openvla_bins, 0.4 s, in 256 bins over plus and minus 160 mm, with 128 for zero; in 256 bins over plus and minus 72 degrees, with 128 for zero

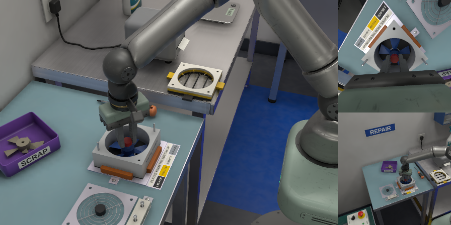R -106 69 1040, 0 76 65, -86 33 -39, 22. Base. Camera 1586, 0 -76 -65

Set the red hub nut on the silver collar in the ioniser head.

128 128 128 128 193 183 1 128 128 128
